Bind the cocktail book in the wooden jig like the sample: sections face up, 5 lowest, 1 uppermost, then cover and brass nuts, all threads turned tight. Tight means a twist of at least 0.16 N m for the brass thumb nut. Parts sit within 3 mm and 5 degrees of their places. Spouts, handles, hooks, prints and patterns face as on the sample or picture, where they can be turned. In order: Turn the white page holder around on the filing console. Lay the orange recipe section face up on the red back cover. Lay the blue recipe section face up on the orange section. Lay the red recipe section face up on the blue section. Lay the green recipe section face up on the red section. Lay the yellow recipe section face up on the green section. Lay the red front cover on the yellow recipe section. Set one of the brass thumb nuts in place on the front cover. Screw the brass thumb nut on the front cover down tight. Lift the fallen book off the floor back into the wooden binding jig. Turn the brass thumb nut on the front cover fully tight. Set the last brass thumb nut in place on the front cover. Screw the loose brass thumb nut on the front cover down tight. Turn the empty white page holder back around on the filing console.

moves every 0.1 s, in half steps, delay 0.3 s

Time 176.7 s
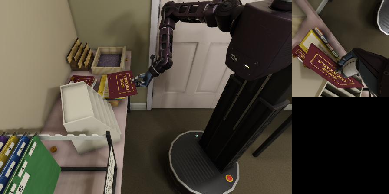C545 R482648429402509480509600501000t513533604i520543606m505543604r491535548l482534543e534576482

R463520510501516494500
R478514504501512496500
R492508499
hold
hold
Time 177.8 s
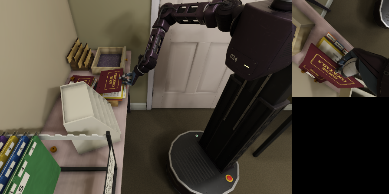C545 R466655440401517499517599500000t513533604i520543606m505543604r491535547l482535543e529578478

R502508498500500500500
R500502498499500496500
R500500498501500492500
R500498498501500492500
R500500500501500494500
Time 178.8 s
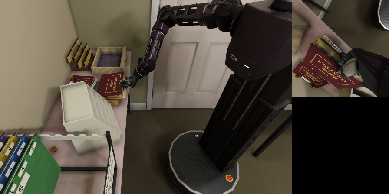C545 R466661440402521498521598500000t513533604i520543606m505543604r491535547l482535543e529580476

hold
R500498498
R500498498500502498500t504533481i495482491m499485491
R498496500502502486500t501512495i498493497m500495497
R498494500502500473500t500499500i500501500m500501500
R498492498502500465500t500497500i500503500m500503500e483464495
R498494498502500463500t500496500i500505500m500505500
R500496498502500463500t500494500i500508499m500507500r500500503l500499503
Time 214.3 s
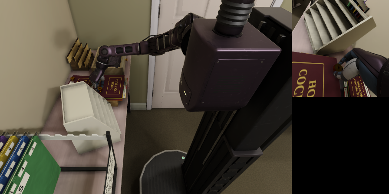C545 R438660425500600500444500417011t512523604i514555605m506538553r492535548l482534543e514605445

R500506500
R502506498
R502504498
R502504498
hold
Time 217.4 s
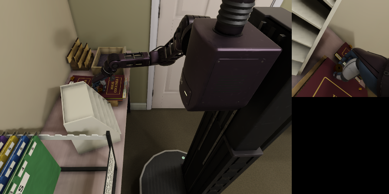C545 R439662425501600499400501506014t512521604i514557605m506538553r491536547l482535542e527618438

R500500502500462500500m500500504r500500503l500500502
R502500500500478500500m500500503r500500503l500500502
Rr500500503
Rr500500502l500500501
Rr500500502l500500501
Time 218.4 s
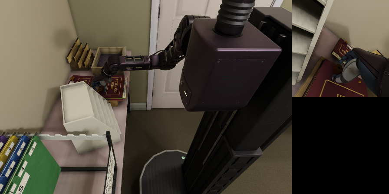C545 R438662425500600500401500515025t512513604i513565605m506536562r492534555l481533548e527620436

R491498481
R504498477t501501500
R508500472
R503500469
R493500469t507503500
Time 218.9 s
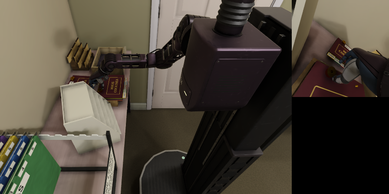C545 R434662429500600500401500515026t510512604i513565605m506536562r492534556l482533550e524618436

R486498474
R481500483t507507500
R474500492t504508500
R465500494t501508500
R458498505t499507500
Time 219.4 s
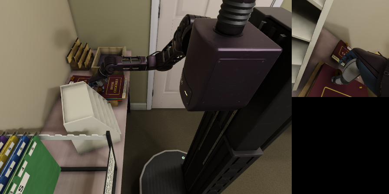C545 R434662423500600500401500515030t513509604i513565605m506536562r492534556l482533550e523620433

R466498528t498504500
R487500547t497498500
R519500552
R540498534t498497500
R545498505
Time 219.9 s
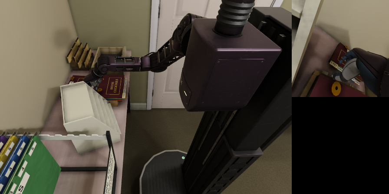C545 R426662424501600500401501515021t516517605i513565605m506536562r492534556l482533550e516620431

R536498482t499499500
R524500474e521504505
R514500473
R510500472t503498500
R501498469t506499500
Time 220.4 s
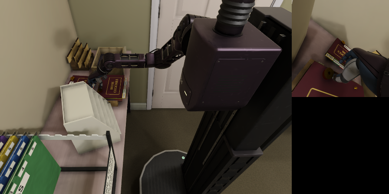C545 R433662430500600500401500515023t512515604i513565605m506536562r492534556l482533550e523618436

R493498471
R484498474t507503500
R481500483t505505500
R474500490t503507500
R465500496t501507500
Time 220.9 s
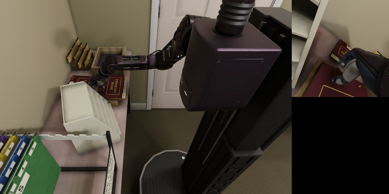C545 R435662424500600500401500515030t511509604i513565605m506536562r492534556l482533550e524620435

R459498507t500507500
R466498528t498505500
R487500547t497500500
R519500552t497497500
R540500534
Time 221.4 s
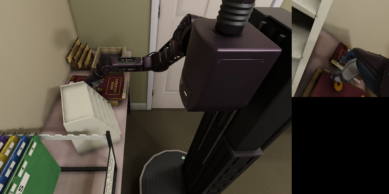C545 R428662422500600500401500515023t516515604i513565605m506536562r492534556l482533550e517620432

R543496505
R536498482
R524500474
R514500473
R508500472
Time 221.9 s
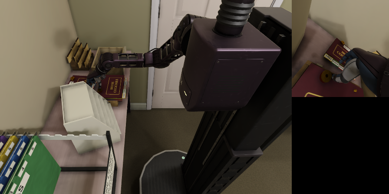C545 R431662431500600500401500515024t513514604i513565605m506536562r492534556l482533550e521618436

R501500469t505500500
R493500471t507502500
R486498474
R481498483t506506500
R474500490t503507500
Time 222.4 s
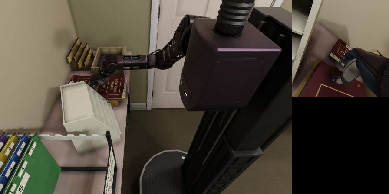C545 R435662426500600500401500515028t508510604i513565605m506536562r492534556l482533550e524619435

R463500494t501507500
R458500505t499507500
R466498528t498505500
R487500547t497499500
R519498552
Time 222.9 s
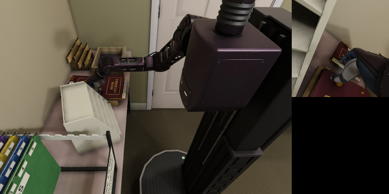C545 R430662422500600500401500515026t516513605i513565605m506536562r492534556l482533550e519620432

R540500534t498497500
R543498505
R536498482
R524498474
R514500475
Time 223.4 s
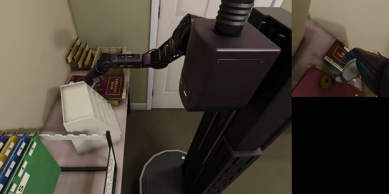C545 R429663431500600500401500515024t513515605i513565605m506536562r492534556l482533550e519618435

R508500472t503498500
R501500469t506499500
R493498469
R486498474t507504500
R481498483t506506500
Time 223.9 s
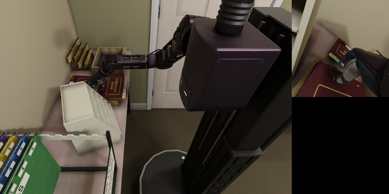C545 R435663427500600500401500515026t508512604i513565605m506536562r492534556l482533550e524619436

R486500488t503507500
R504500485t501508500
R525500490t499506500
R538500508t498501500
R534498525t497498500
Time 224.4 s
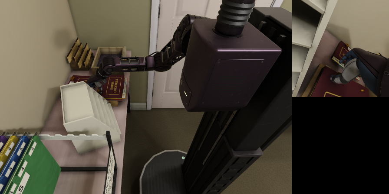C545 R432662422500600500401500515027t516511604i513565605m506536562r492534556l482533550e521620433

R522500521
R508498509
Rt499499500
hold
R500500500
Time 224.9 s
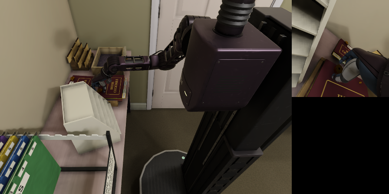C545 R439662424500600500401500515024t514515604i513565605m506536562r492534556l482533550e527620436

R493502519
R484502541
R475500534
R473500508
R483498484
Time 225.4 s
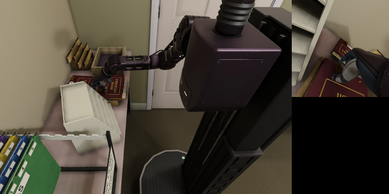C545 R438663426500600500401500515024t513514604i513565605m506536562r492534556l482533550e527619436

R498498478
R508498474
R505500471t504501500
R499500470
R489498471t507503500
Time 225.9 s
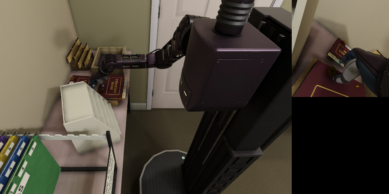C545 R434663429500600500401500515025t509513604i513565605m506536562r492534556l482533550e524618436

R482498479t507505500
R478498487t505507500
R471500495t502508500
R461500498t500508500
R462500516t498507500
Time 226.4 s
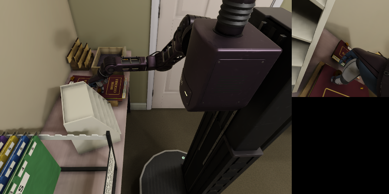C545 R434663423500600500401500515030t514508604i513565605m506536562r492534556l482533550e522620433

R474500539t497502500
R504498552t497498500
R532498545t498496500
R546498519
R541498491
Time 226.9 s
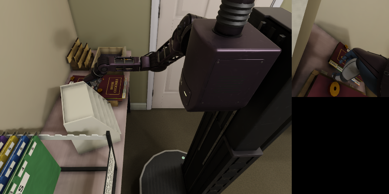C545 R426663425501600500401501515021t515517605i513565605m506536562r492534556l482533550e516619432

R528500475
R518500473
R510500474
R505500471
R497500470t506501500
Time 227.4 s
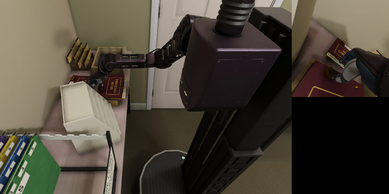C545 R433663430500600500401500515024t511514604i513565605m506536562r492534556l482533550e523618436

R489500471
R482498479t507505500
R478500487t504507500
R468500493t502508500
R459500497t500508500
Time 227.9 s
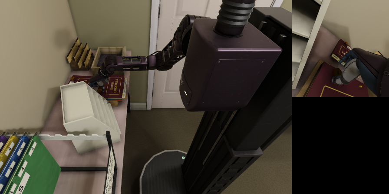C545 R435663424500600500401500515030t512509604i513565605m506536562r492534556l482533550e523620434

R460498517t499508499
R474500541t498503499
R504498552t497498500
R532498545
R543498517t498497500
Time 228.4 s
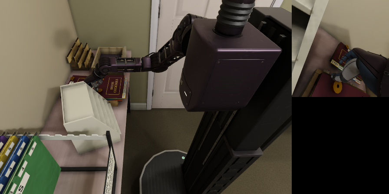C545 R427663423500600500401500515022t516516605i513565605m506536562r492534556l482533550e516620431

R541498491t499498500
R530500475
R520500474
R512500474
R505500471t505497501
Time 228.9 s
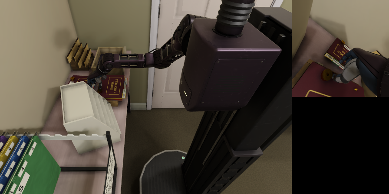C545 R432663431500600500401500515024t513514604i513565605m506536562r492534556l482533550e522618436

R499500468
R491500467t509498501
R483500472t511501501
R477500482t513504500
R467500487t514508500
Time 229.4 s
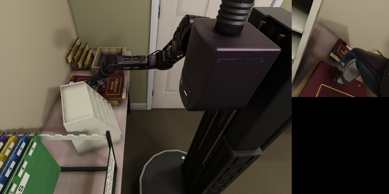C545 R435663426500600500401500515026t506512604i513565605m506536562r492534556l482533550e524620435

R456498491t515512500
R453498512t513517500
R461498537t509521499
R498502551t498507500
R532498547t493498500
